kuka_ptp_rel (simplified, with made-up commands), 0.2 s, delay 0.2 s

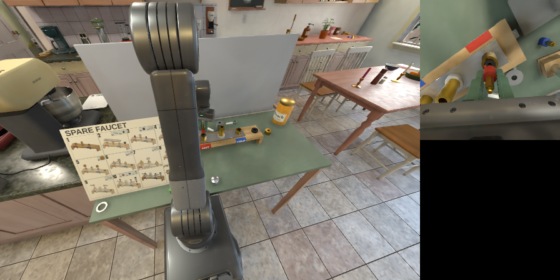R joints 8 27 94 0 59 21, 481 -122 156, 0 0 -100, 48 88 0, 21. Torso joints 540. Base. Head -14 46. Camera -90 -20 662, 68 -16 -72, -24 -97 0

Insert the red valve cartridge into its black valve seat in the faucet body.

PTP_REL {A1 -0.17, A2 0.24, A3 0.70, A4 -0.07, A5 -1.31, A6 -0.09}
GRIP(0.0)
